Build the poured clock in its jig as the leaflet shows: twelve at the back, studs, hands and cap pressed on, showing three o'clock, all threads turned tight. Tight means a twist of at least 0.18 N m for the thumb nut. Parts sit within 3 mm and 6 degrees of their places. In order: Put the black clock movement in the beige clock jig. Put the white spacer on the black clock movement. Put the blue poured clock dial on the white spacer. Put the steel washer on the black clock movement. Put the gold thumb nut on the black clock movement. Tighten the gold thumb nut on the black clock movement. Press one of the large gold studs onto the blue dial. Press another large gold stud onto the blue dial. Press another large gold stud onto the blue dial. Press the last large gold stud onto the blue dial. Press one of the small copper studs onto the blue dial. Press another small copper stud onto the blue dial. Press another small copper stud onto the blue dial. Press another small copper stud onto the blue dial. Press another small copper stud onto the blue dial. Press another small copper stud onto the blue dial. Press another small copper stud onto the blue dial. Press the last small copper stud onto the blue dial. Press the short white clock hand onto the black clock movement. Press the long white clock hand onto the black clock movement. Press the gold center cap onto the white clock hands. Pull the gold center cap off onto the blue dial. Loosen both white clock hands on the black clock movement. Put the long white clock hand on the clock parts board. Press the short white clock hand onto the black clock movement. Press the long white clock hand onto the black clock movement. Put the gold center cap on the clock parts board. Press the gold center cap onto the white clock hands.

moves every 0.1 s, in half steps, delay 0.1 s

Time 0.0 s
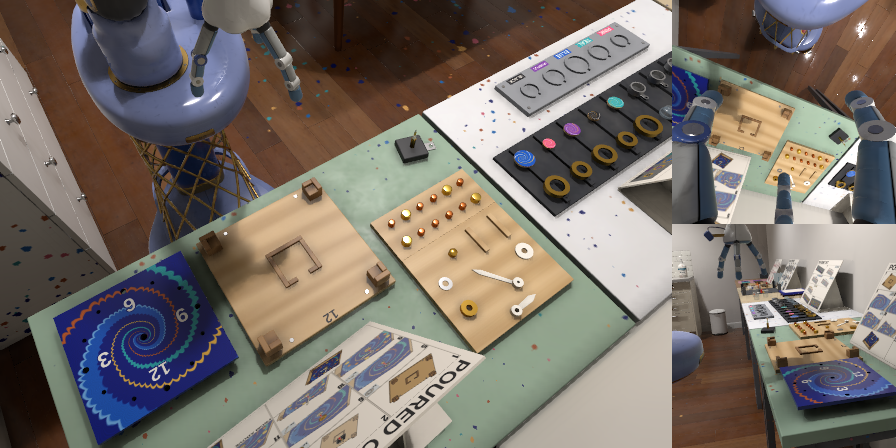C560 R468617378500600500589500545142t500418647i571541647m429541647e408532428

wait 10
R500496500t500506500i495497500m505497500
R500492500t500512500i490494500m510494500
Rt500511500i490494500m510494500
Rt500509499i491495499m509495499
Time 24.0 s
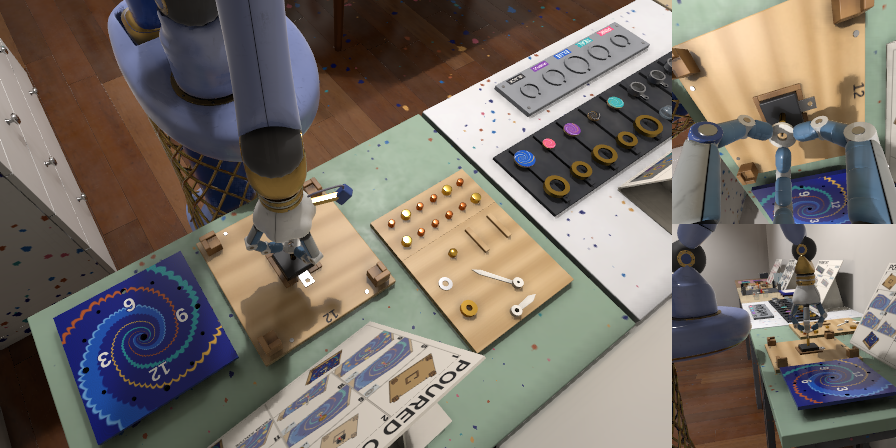C560 R481666330500600500477500403025t500478633i517510632m483509632e473533371

R500518500
R500520500
R500520500
R500514500
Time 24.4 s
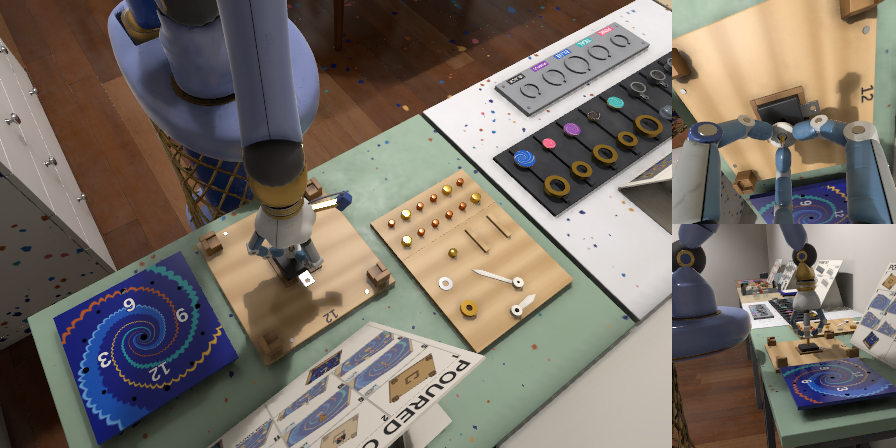C560 R481670330500600500478500403025t500478633i518509632m483509632e474535368

R500510500
R500506500
R500502500
hold
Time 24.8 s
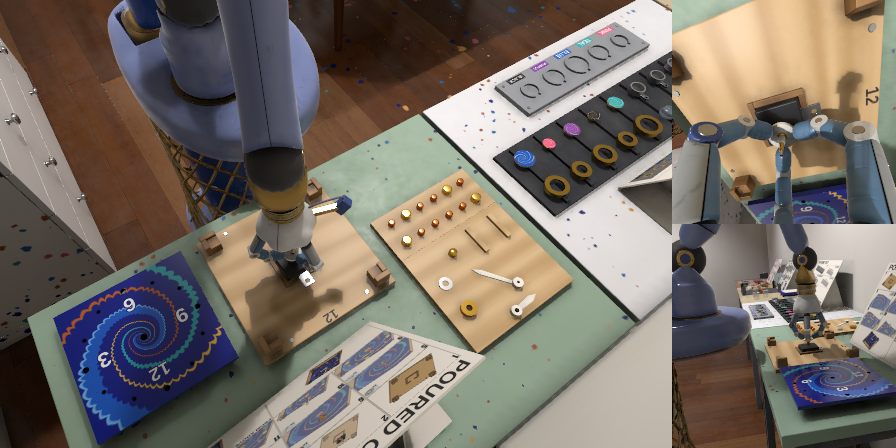C560 R481673330500600500478500403025t500478633i518509632m483509632e475537366

hold
R500510500i496497498m504497498
R500520500
R500524500
R500520500t500504498i497498498m503498498
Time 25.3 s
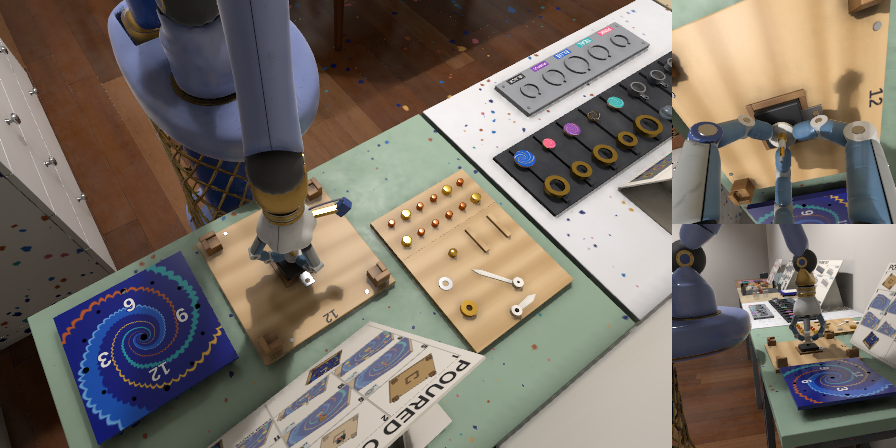C560 R481674330500600500478500403025t500478633i518509632m483509632e475538364

R500510500t500501499i499499499m501499499
Rt500499500i501500500m499500500
Rt500498501i501501500m499501500
Rt500497501i502501500m498501500
Rt500497500i503502500m497502500
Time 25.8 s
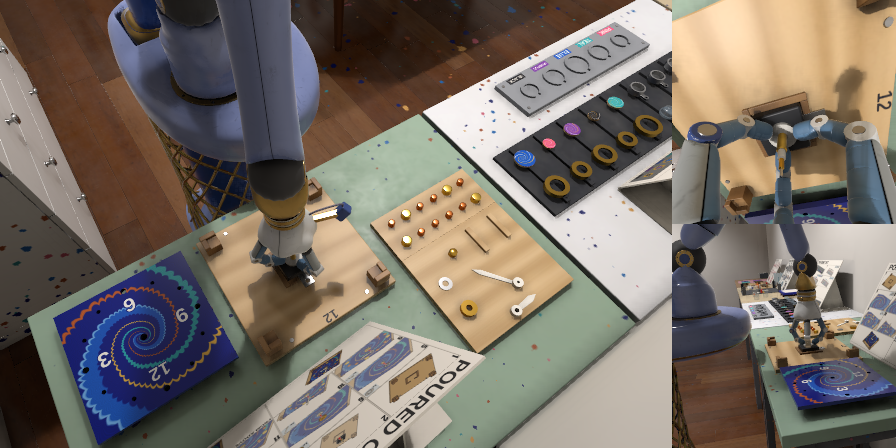C560 R481677330500600500478500403027t500477633i518509632m482510632e476540362

Rt500494500i506503500m494504500
Ri506504500m494504500
hold
Rt500499500
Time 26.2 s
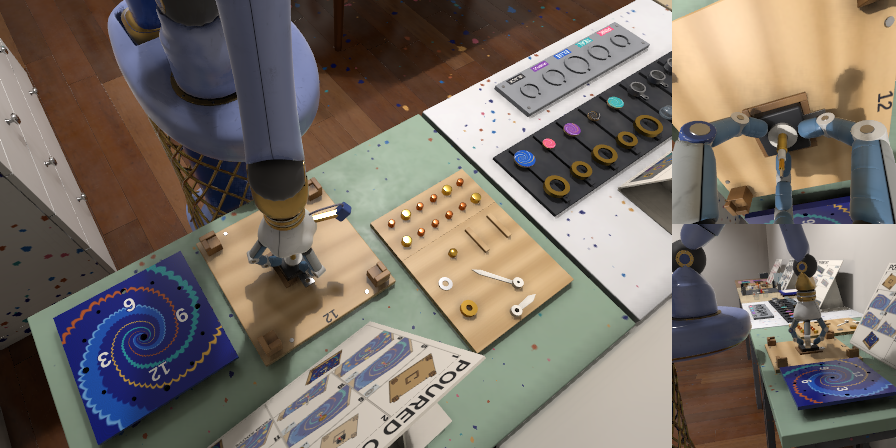C560 R481678330500600500478500403039t500471633i524513632m476513632e476540362

hold
Ri500501500
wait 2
R500484500500502500500
R500468500500506500500
R498462501500516500500
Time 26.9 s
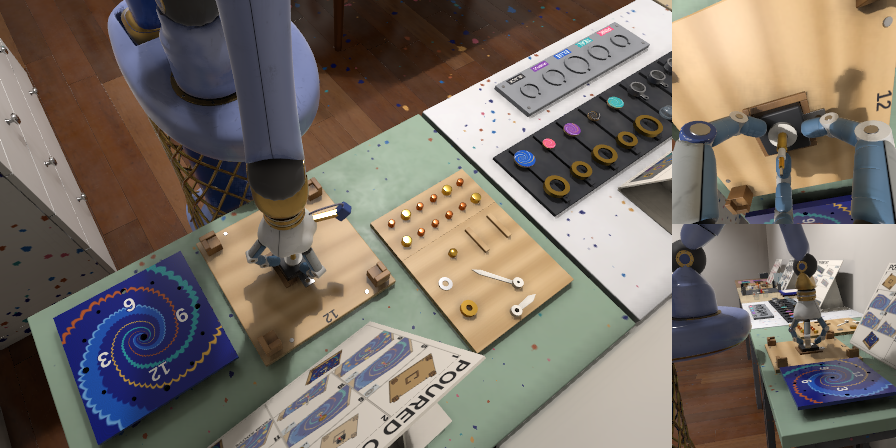C560 R481676330500600500477500403042t500471633i525514632m475514632e475539363

R500462500500528500500
R500460500500534500500e508480539
R500460500500536500500
R501458502500538500500
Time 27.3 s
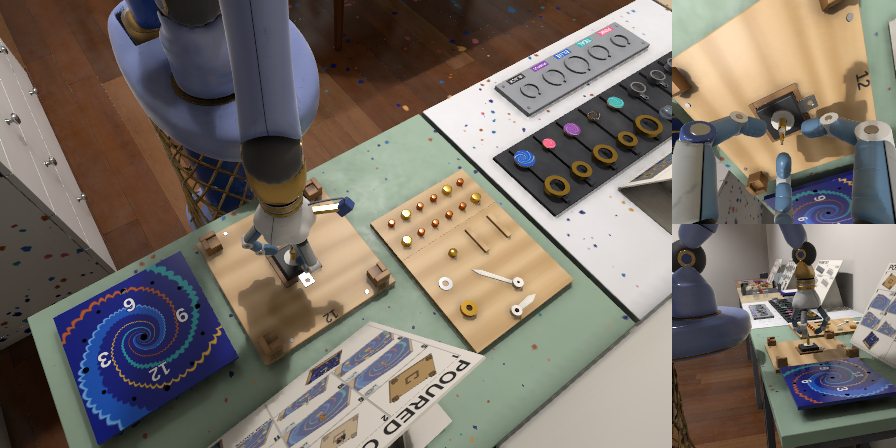C560 R481669330500600500463500407042t500471633i525514632m475514632e475534371

R500460500501536502500
R500462500501536502500
R500464500500534500500
R500470500500524500500
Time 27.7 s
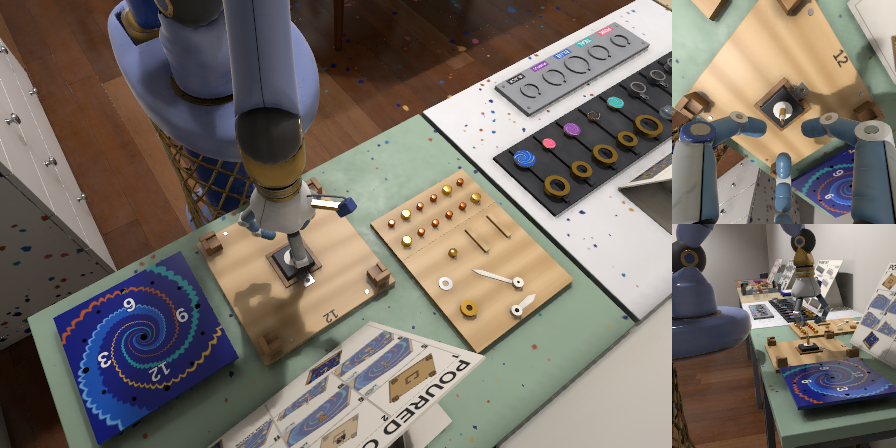C560 R481659330500600500436500424042t500471633i525514632m475514632e475530378

R500480500500516500500
R500490500500508500500
hold
hold
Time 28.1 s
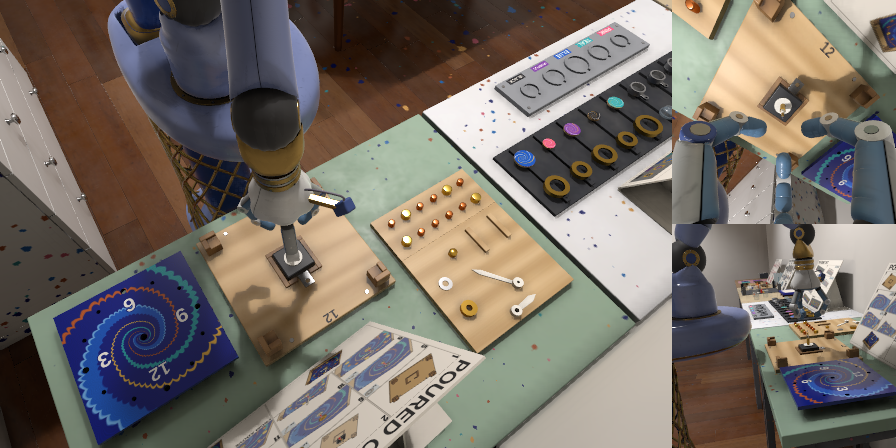C560 R481654330500600499426500433042t500471633i525514632m475514632e474528382

hold
Rt500498502i502501502m498501502
Rt500488509i512507510m488507510
Rt500473514i528516516m472517516
Rt500455512i537522513m463522513
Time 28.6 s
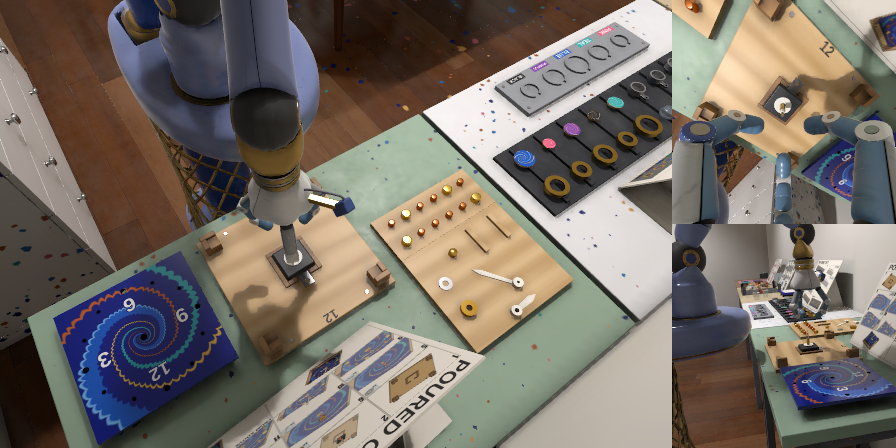C560 R481654330500600499426500433048t500468636i528516635m472516636e474528382

Rt500462505i534519504m467520504
Rt500475499i521512498m479512498
Rt500489498
Ri504502499m496502499
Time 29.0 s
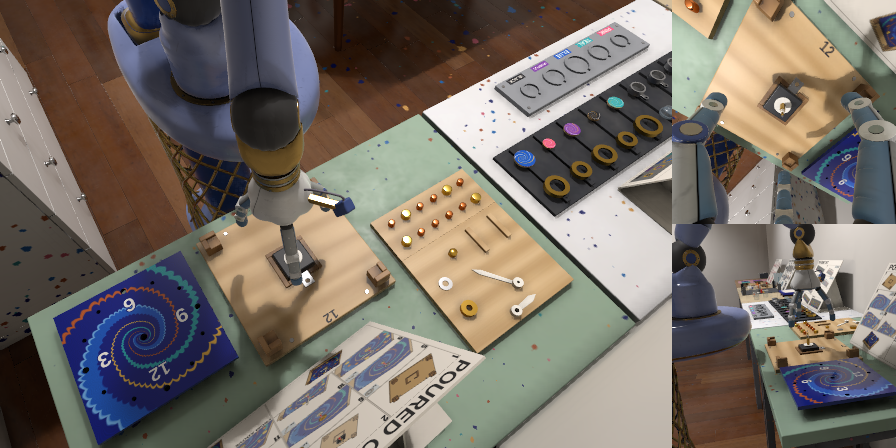C560 R481654330500600499426500433142t500421647i569539647m432540647e474528382

Rt500497500
Rt500499500
Rt500501500
R500498500t500507500i494497500m505497500
R500494500t500513500i489494500m510494500
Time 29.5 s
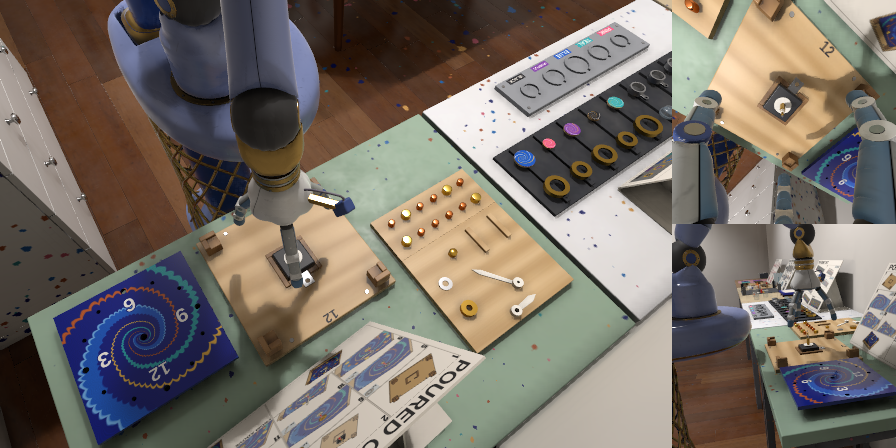C560 R481654330500600499426500433142t500417647i571541646m429541646e474528382

R500494500i489494500m510494500
R500496500t500509500i490494500m510494500
Rt500506500i490494500m510494500
Rt500505500i490494500m510494500
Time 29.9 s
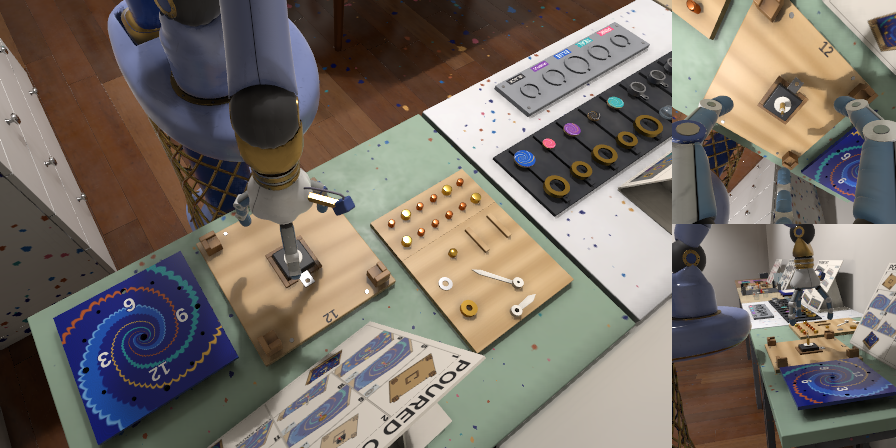C560 R481653330500600499426500433122t500431647i559534647m440534647e473528383

Rt500505500i490494500m510494500
Rt500507500i490494500m510494500
Rt500508500i490494500m510494500
Rt500508500i490494500m510494500
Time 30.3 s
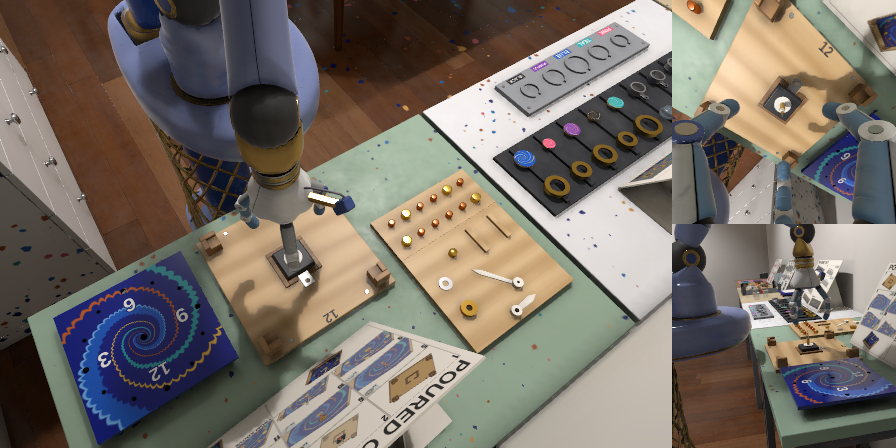C560 R481653330500600499426500433098t500438647i547527647m452527647e473528383

Rt500509500i490494500m510494500 B497501500
Rt500509500i489494500m510494500 B491504500
Rt500509500i489494500m511494500 B482507500
Rt500509500i489494500m511494500 B473510500
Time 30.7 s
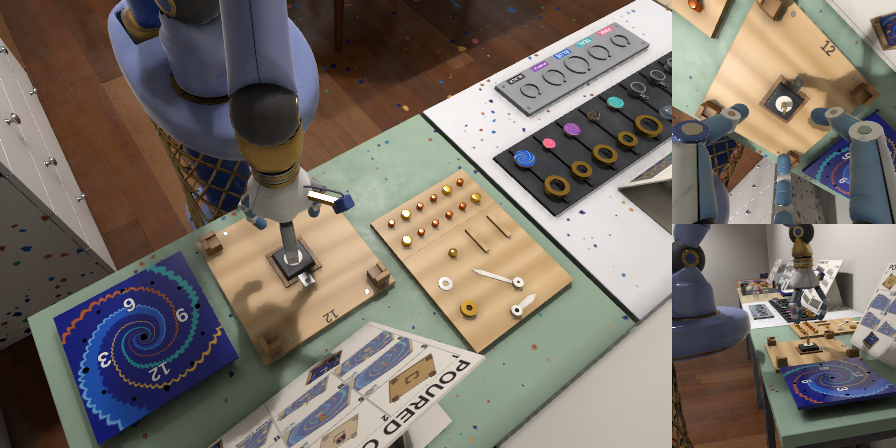C560 R481653331500600499426500433076t500447647i537521647m462522647e473528384

Rt500512500i489494500m511494500 B466512500
Rt500512500i491495500m510494500 B460514499
Rt500513500i495497500m505497500 B454517499
Rt500513500i497498500m504498500 B451518500
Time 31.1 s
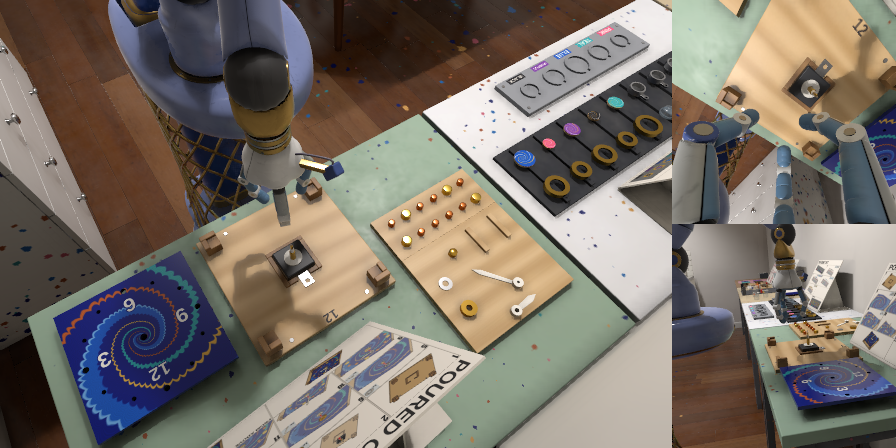C560 R477653347500600499426500433046t500462647i523513647m476514647e469528399

Rt500503499i497498499m503498499 B448519500
Rt500505498i492496497m508495497 B446519499
Rt500505500i499500500m501500500 B448519499
Rt500504499i498499499m502499499 B450519500
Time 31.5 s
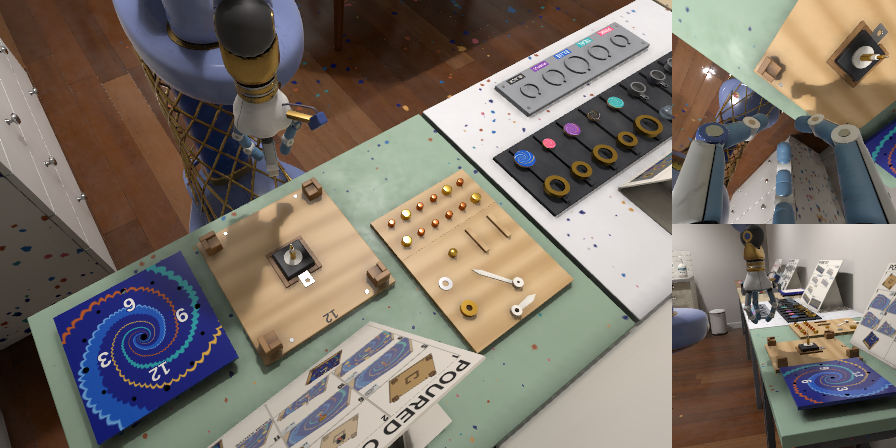C560 R471653370500600499426500433032t500471646i519511646m481511646e463528422

Rt500506498i496497498m504498498 B453517500
Rt500502500i503501501m497501501 B458515500
R499500498 B464513499
B471511499
